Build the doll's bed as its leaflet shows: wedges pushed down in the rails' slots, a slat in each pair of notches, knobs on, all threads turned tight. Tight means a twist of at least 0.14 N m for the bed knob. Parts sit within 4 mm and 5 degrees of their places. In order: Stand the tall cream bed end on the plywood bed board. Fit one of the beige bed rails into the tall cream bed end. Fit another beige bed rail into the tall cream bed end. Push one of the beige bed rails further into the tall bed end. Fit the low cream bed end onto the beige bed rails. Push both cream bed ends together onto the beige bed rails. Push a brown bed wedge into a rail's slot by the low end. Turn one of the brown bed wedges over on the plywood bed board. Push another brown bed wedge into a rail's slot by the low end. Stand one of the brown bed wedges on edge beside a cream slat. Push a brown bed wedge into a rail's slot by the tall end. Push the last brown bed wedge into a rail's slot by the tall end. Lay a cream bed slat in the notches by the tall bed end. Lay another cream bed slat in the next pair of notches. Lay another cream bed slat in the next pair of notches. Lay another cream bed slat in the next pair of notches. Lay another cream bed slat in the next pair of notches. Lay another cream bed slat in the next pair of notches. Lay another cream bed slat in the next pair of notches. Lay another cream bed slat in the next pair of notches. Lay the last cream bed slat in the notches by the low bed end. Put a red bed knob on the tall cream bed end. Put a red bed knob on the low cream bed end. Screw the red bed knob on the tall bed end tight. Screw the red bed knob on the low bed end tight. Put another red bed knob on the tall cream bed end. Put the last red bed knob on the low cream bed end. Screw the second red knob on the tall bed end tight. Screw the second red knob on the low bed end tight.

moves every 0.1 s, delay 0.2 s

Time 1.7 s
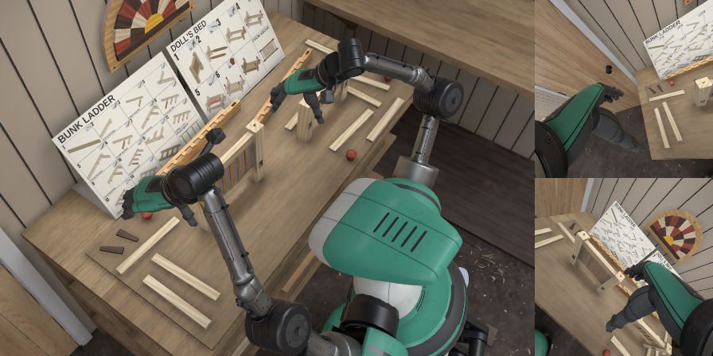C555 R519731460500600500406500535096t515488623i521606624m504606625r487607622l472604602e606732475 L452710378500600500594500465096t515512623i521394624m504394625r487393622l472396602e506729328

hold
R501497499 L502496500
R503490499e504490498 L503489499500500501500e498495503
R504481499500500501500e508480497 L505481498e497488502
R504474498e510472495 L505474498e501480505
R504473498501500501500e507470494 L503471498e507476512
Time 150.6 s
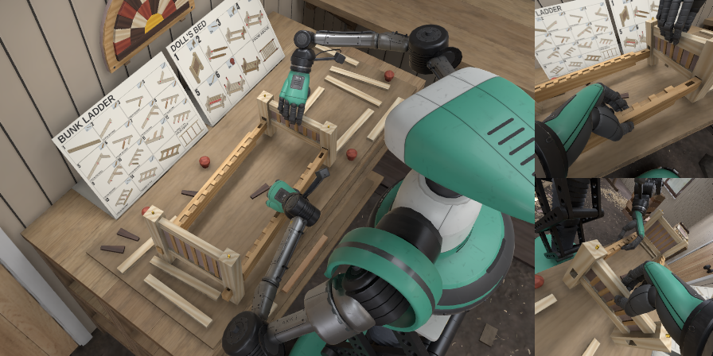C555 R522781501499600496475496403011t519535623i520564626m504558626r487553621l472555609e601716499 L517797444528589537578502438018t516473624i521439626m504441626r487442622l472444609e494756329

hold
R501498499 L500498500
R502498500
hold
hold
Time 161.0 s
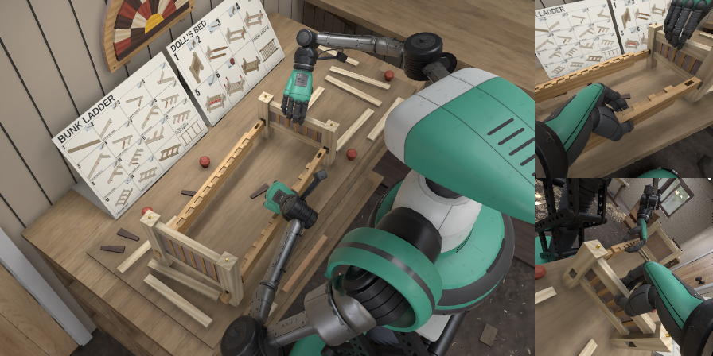C555 R524784505491599486484484403011t519535623i520564627m504559626r487554621l472555609e598720498 L516796442528588539578502438018t516473624i521439625m504440626r487443622l472444609e493755327

R500498497
R500498498499500501500
hold
hold
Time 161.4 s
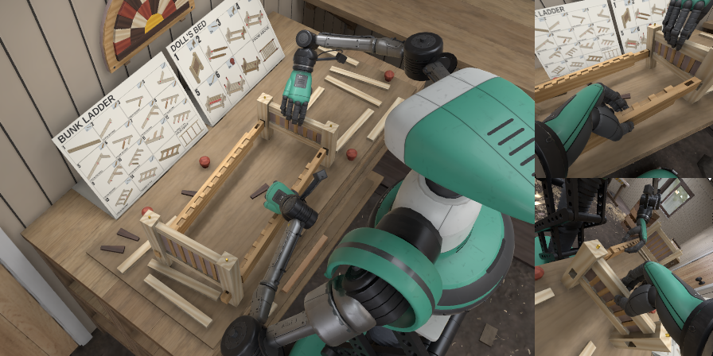C555 R523784504491599486484485403011t519535623i520564627m504559626r487554621l472555609e598720498 L516796442528588539578502438018t516473624i521439625m504440626r487443622l472444609e493755327

hold
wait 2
R500498499
hold
R500498500
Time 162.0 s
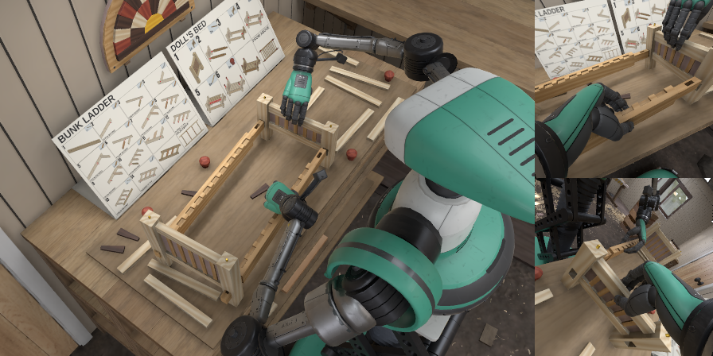C555 R523784503491598485484483403011t519535623i520564627m504559626r487554621l472555609e598721498 L516796442528588539578502438018t516473624i521439625m504440626r487443622l472444609e493755327

R500498500
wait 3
R500498499
hold
R499498498e498496501
R499498497
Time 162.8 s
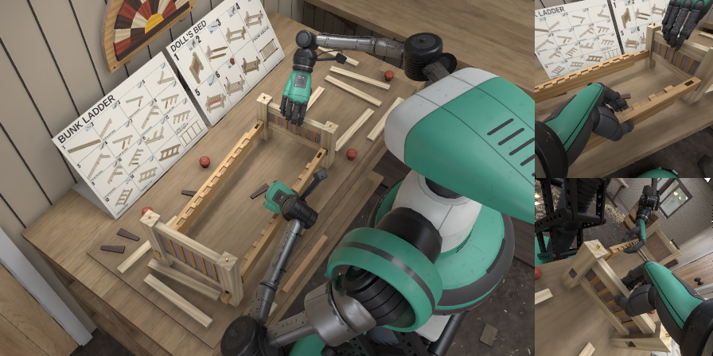C555 R523784503491598485484483403011t519535623i520564627m504559626r487554621l472555609e598721498 L516796442528588539578502438018t516473624i521439625m504440626r487443622l472444609e493755327

R499498497
R499498497
R499498497
R499498497
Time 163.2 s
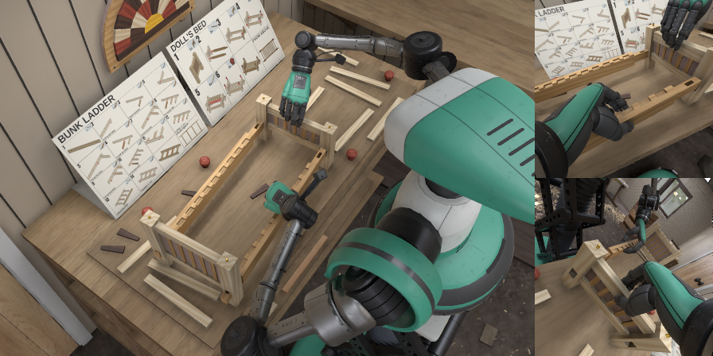C555 R522784502491598485484484403011t519535623i520564627m504559626r487553621l472555609e598720498 L516796442528588539578502438018t516473624i521439625m504440626r487443622l472444609e493755327

R498498496
R498498496
R499499497
hold
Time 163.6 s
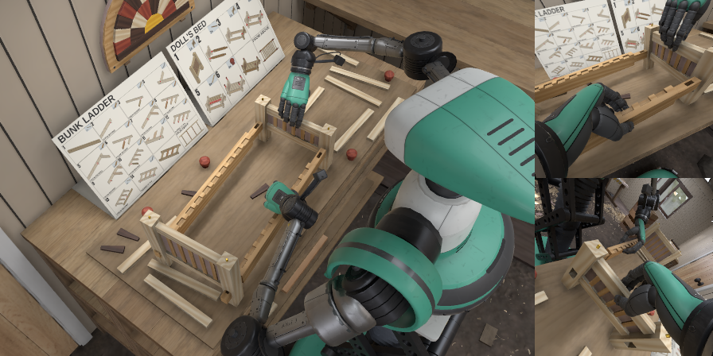C555 R521784501491598485484483403011t519535623i520564627m504559626r487553621l472555609e598720498 L516796442528588539578502438018t516473624i521439625m504440626r487443622l472444609e493755327

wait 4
L500499500
L500502501499500500500
L501504501498499501500
L501504501498499501500
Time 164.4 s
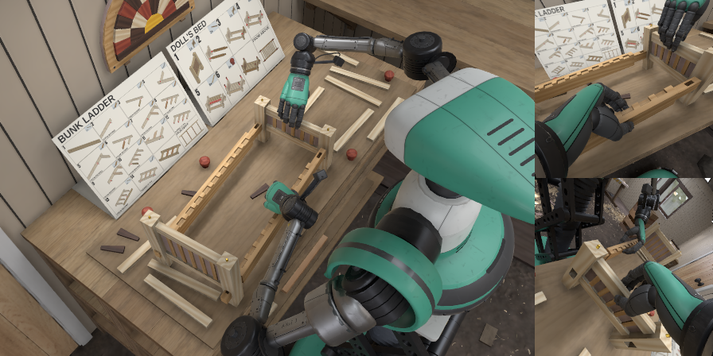C555 R521784501491598485484483403011t519535623i520564627m504559626r487553621l472555609e598720498 L516796443528588539578502438018t516473624i521439625m504441626r487443622l472444609e493755327

L501504501498500501500
L500503500
L500502500
hold
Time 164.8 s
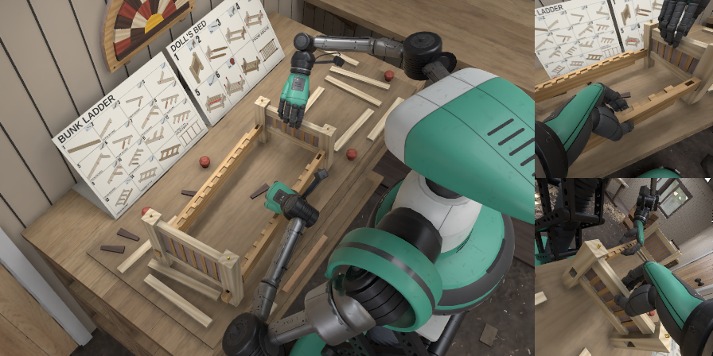C555 R521784501491598485484483403011t519535623i520564627m504559626r487553621l472555609e598720498 L516798443527589537579502438018t516473624i521439625m504441626r487443622l472444609e494756329

hold
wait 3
R501498500 L501499499
R501498501 L501499499499500500500
hold
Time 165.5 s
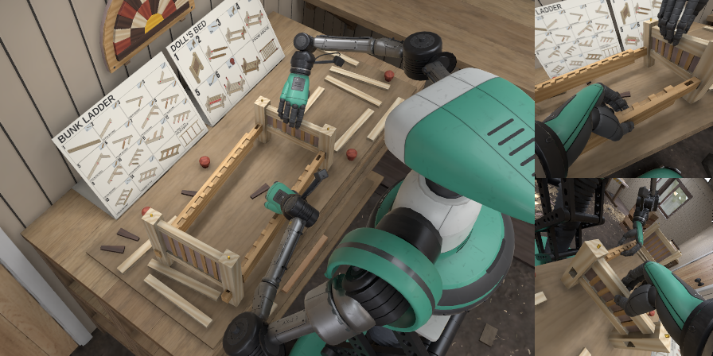C555 R521784501491598485484483403011t519535623i520564627m504559626r487553621l472555609e598720498 L516799443527589536578502438018t516473624i521439625m504441626r487443622l472444609e494756329

hold
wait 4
R500498499
R499498498 L501500499
R499498498
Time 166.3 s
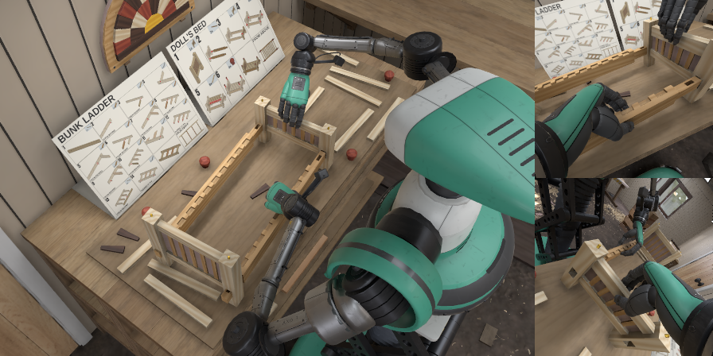C555 R521784501491598485484483403011t519535623i520564627m504559626r487553621l472555609e598720498 L516799443526590535578501438018t516473624i521439625m504441626r487443622l472444609e494756329

R499498497 L500499499
R499498496
R498498496
R497498495
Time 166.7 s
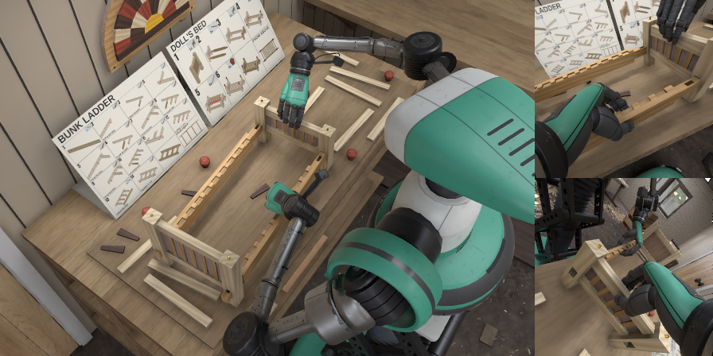C555 R521784500491598485484484403011t519535623i520564627m504559626r487553621l472555609e598720498 L516800443527590535578501438018t516473624i521439625m504441626r487443622l472444609e494756329

R497498494
R497499494
R498498495
R499498496
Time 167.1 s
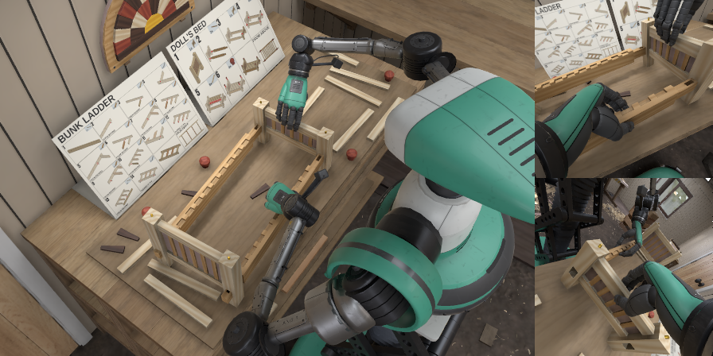C555 R520784498491598485484484403011t520535623i520564627m504559626r487553621l472555609e598720498 L516799443527590535578501438018t516473624i521439625m504441626r487443622l472444609e494756329

hold
R500498499
hold
hold
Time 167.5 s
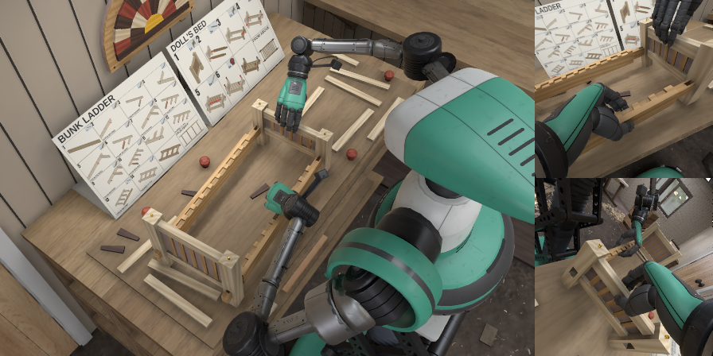C555 R519784497491598485484484403011t520535623i520564627m504559626r487553621l472555609e597720498 L516799443527590535578501438018t516473624i521439625m504441626r487443622l472444609e494756329

hold
R500500499t499521492i500488497m500493497r500498499 L501501500t502479494i500509497m500507497r501504499
R500501499t500505498i500497499m500498499r500499500 Lt500495499i500502499m500502499r500501500
R500501500t500499500i500501500m500501500r500501500l500501500 L501501499t500501500i500499500m500499500r500499500l500499500
R500501500t500499500i500501500m500502500r500502500l500502500 Lt500501500i500499500m500498500r500498500l500498500
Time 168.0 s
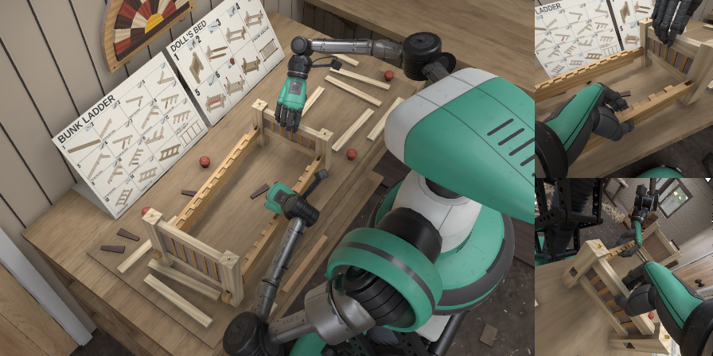C555 R519785497491598485484483403011t520535623i520564627m504559626r487553621l472555609e597720498 L516800443526590535578501438018t516473624i521439626m504440626r487443623l473444609e494756329

Rt499498500i500502500m500502500r500503500l500503500 Lt500501500i500498500m500498500r500498499l500497500
R500498500t499498500i500502500m500503500r500503500l500503500 L500497500t500502500i500498500m500498500r500497500l500497500
R500485500t497493500i500505499m500508500r500509500l500509500 L500484500t499505499i500493499m500492499r500492499l499491500
R501470500500501499500t495487501i500508499m500512500r500517500l500513500 L500469500t499509500i499489500m500487499r500486499l500486500
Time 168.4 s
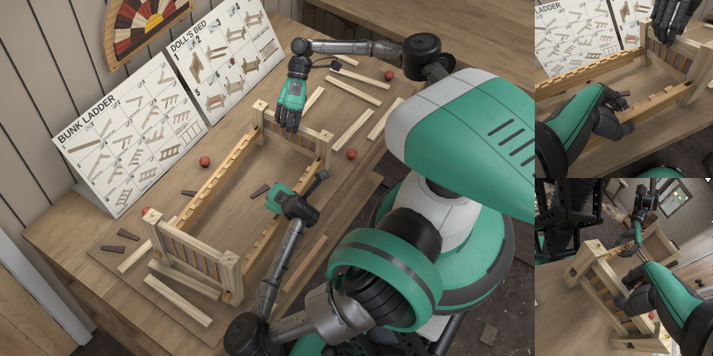C555 R519785497490598485484484403016t521533623i520566627m504561626r487555621l472557609e597721498 L516800443527590535578501438023t516475625i522436626m504438627r487440623l473443609e494756329

R505461503497507497500t495481500i500512499m500513499r500521500l500517501e513484504 L500456499t499511500i499486500m500484499r500483499l500481500e488486505
R510461507493514495500t497487500m500512499l500513500e518484505 L500448499501500500500t499507500r500487500l500485500e486483508
R514469511490520494500t499494500r501509500l501512500 L500443500501499500500i500495500m500495500l500490500e487484510
R516480512489524492500i501501500 L500443500e489485513
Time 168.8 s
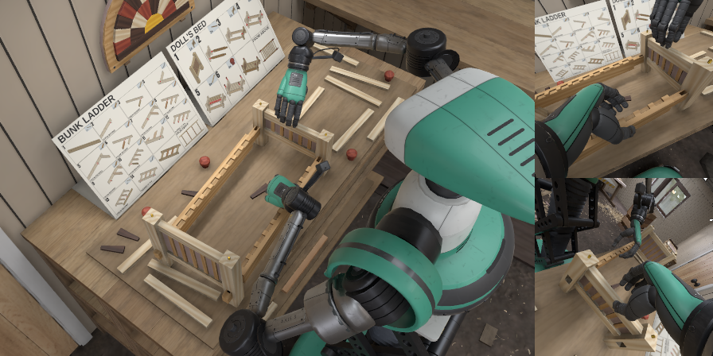C555 R520774497492598484480483404038t516520624i520575626m504572626r487571622l472570610e600716499 L516788443527590536579501438042t515483625i521426626m504426626r487427622l472428610e491753331

R515489512488525492500 L500443500500499499500e489483515
R514496511487525492500 L498444498501499499500e489482514
R512503509487526492500 L493445492501499499500t500499500e488480507
R509509508488526491500 L487449485501499499500
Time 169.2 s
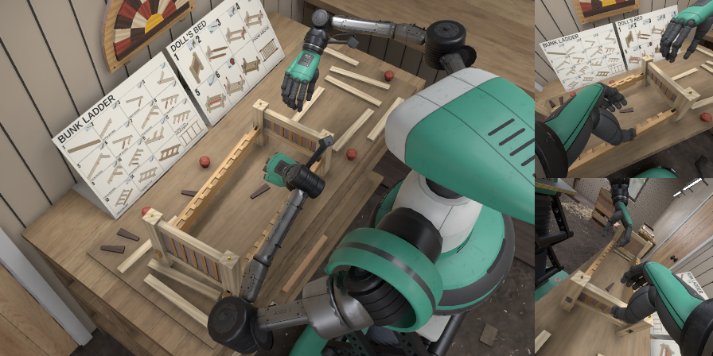C555 R526765502495596471447473419050t515514624i521580626m504579625r488580622l473582610e611713500 L516764443526589537580502439051t515486624i521421625m504421626r487420622l472419610e486746336

R507515506488525492500 L477459475501499499500
R505520504488525492500 L469471467501499499500
R505524503488526492500 L464483462502499499500
R504526503489526492500 L462493459502499499500
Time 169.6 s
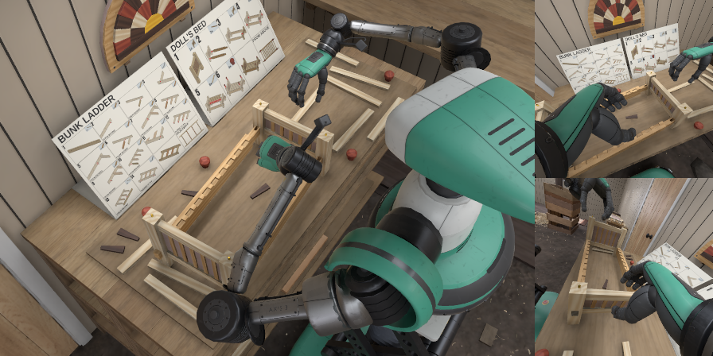C555 R530768505493589456418469451050t515514624i521580626m504580625r488580622l473582610e621715499 L511743436527588539581502441050t515486624i521421625m504421626r487420622l472419610e482738333

R504527503489525492500 L462498458501499499500
R504527503488525492500 L462499458500499499500e520466434
R505527503488526492500e517509494 L462500459500499499500
R505527503488526492500e517511493 L461501459501498499500
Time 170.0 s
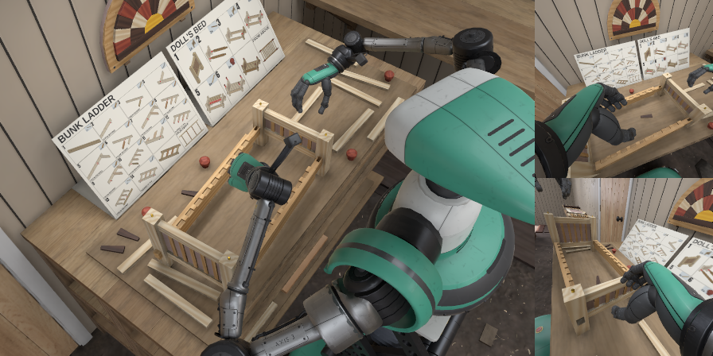C555 R531779506484582445404475491050t515514624i521579626m504580625r488580622l473582610e629717498 L495738419527587542582502442050t515485624i521421625m504421626r487420622l472419610e485731307

R504526502489524492500e513508494 L461500458
R503526500490522493500e509507496 L461500458501499499500
R499527496492518494500e506508496 L460501459501499499500
R495528490494513496500e500513497 L460505459501498499500
